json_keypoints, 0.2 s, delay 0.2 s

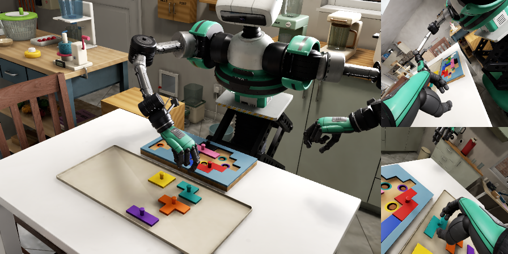R 560 31 87, -1 7 -100, -4 100 7, 27, tips 15 26 124, 23 68 126, 6 67 125, -10 41 65, -22 39 60. L 322 363 161, 4 -28 -96, -18 94 -29, 26, tips 15 -26 124, 24 -67 125, 6 -67 126, -9 -40 66, -21 -39 59. Base. Camera 1394 571 737, -75 -47 -46, -55 84 3
{"right": {"points": [561.2, 23.2, 206.5, 560.5, 7.8, 85.2, 558.8, 54.3, 88.3], "thumb": [15.4, 25.8, 124.1], "index": [23.4, 67.7, 125.7], "middle": [6.3, 67.3, 125.2], "ring": [-10.2, 40.6, 65.5], "little": [-21.6, 39.3, 59.5]}, "left": {"points": [317.0, 396.6, 275.9, 318.1, 384.1, 154.4, 326.3, 341.1, 167.5], "thumb": [15.1, -26.4, 124.4], "index": [23.5, -67.2, 125.2], "middle": [6.4, -67.2, 125.6], "ring": [-9.5, -40.4, 65.6], "little": [-21.3, -38.7, 59.3]}, "base": [0.0, 0.0, 0.000]}

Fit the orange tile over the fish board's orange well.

{"right": {"points": [616.7, 40.5, 197.4, 608.2, 27.0, 76.2, 632.2, 66.9, 79.1], "thumb": [15.5, 25.8, 124.2], "middle": [6.3, 67.3, 125.1], "ring": [-10.2, 40.7, 65.0], "little": [-21.2, 39.3, 59.1]}, "left": {"points": [317.4, 396.7, 276.3, 318.5, 384.2, 154.8, 326.6, 341.1, 167.9], "thumb": [15.2, -27.0, 124.5], "index": [23.5, -67.3, 125.2], "ring": [-9.5, -40.5, 65.8], "little": [-21.1, -38.6, 59.3]}, "base": [0.1, 0.1, 0.000]}
